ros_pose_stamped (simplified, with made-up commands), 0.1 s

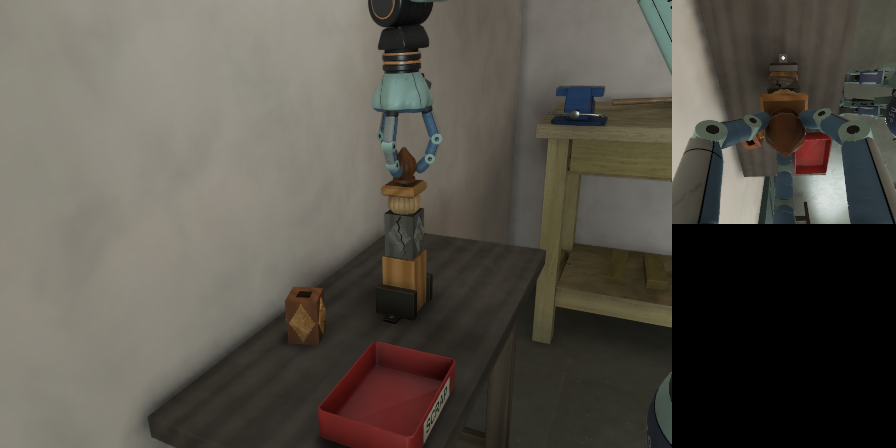R 397 -241 259, -1 0 -100, -72 69 0, 35, tips 0 -25 146, 23 13 147, -22 13 146. Camera 233 638 469, 29 -90 -33, -95 -29 -5
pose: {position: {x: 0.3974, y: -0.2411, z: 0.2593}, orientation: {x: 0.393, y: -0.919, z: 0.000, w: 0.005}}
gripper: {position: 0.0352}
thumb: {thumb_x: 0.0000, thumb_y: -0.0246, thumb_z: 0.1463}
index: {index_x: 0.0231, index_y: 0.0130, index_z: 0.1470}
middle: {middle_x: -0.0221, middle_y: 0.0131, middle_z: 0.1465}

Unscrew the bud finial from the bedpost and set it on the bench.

pose: {position: {x: 0.3969, y: -0.2402, z: 0.2623}, orientation: {x: 0.373, y: -0.928, z: 0.000, w: 0.005}}
gripper: {position: 0.0210}
thumb: {thumb_x: 0.0000, thumb_y: -0.0215, thumb_z: 0.1453}
index: {index_x: 0.0191, index_y: 0.0110, index_z: 0.1460}
middle: {middle_x: -0.0181, middle_y: 0.0111, middle_z: 0.1455}
